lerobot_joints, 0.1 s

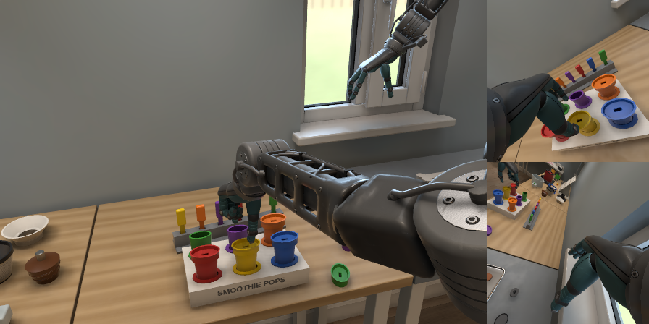R joints 2 139 -39 138 37 4 70, 354 -379 293, 0 0 -100, 91 42 0, 96, tips 15 -12 123, 21 106 124, 4 106 125, -13 107 122. L joints 36 60 -58 108 57 -43 7, 519 226 143, 4 -2 -100, -79 61 -4, 37, tips 14 -11 125, 15 -83 125, 7 -43 74, -10 -40 66. Torso joints 522. Base. Camera 235 801 568, 40 -83 -40, -91 -42 -4
{"right_j1.pos": 2.4, "right_j2.pos": 138.7, "right_j3.pos": -38.6, "right_j4.pos": 138.5, "right_j5.pos": 36.6, "right_j6.pos": 4.1, "right_j7.pos": 70.1, "right_grip.pos": 100, "right_thumb_x.pos": 14.9, "right_thumb_y.pos": -12.0, "right_thumb_z.pos": 123.1, "right_index_x.pos": 21.1, "right_index_y.pos": 105.7, "right_index_z.pos": 124.2, "right_middle_x.pos": 4.0, "right_middle_y.pos": 106.3, "right_middle_z.pos": 125.3, "right_ring_x.pos": -12.5, "right_ring_y.pos": 106.7, "right_ring_z.pos": 121.6, "left_j1.pos": 36.2, "left_j2.pos": 60.1, "left_j3.pos": -57.5, "left_j4.pos": 107.5, "left_j5.pos": 57.1, "left_j6.pos": -42.7, "left_j7.pos": 6.6, "left_grip.pos": 39, "left_thumb_x.pos": 14.3, "left_thumb_y.pos": -11.0, "left_thumb_z.pos": 124.6, "left_index_x.pos": 15.2, "left_index_y.pos": -83.0, "left_index_z.pos": 125.4, "left_middle_x.pos": 6.6, "left_middle_y.pos": -43.4, "left_middle_z.pos": 73.9, "left_ring_x.pos": -9.8, "left_ring_y.pos": -40.4, "left_ring_z.pos": 65.8, "t1.pos": 522.2, "forward.pos": 0.0, "left.pos": 0.0, "turn_left.pos": 0.0}

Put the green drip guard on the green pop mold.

{"right_j1.pos": 2.4, "right_j2.pos": 138.7, "right_j3.pos": -38.5, "right_j4.pos": 138.5, "right_j5.pos": 36.6, "right_j6.pos": 4.0, "right_j7.pos": 70.1, "right_grip.pos": 100, "right_thumb_x.pos": 14.9, "right_thumb_y.pos": -12.0, "right_thumb_z.pos": 123.1, "right_index_x.pos": 21.1, "right_index_y.pos": 105.6, "right_index_z.pos": 124.2, "right_middle_x.pos": 3.9, "right_middle_y.pos": 106.3, "right_middle_z.pos": 125.3, "right_ring_x.pos": -12.6, "right_ring_y.pos": 106.7, "right_ring_z.pos": 121.6, "left_j1.pos": 26.3, "left_j2.pos": 60.9, "left_j3.pos": -53.4, "left_j4.pos": 121.2, "left_j5.pos": 34.0, "left_j6.pos": -51.6, "left_j7.pos": 34.8, "left_grip.pos": 39, "left_thumb_x.pos": 14.6, "left_thumb_y.pos": -11.1, "left_thumb_z.pos": 124.5, "left_index_x.pos": 15.2, "left_index_y.pos": -83.9, "left_index_z.pos": 125.4, "left_middle_x.pos": 6.6, "left_middle_y.pos": -43.5, "left_middle_z.pos": 74.0, "left_ring_x.pos": -9.8, "left_ring_y.pos": -39.8, "left_ring_z.pos": 65.0, "t1.pos": 522.1, "forward.pos": 0.1, "left.pos": 0.1, "turn_left.pos": 0.0}
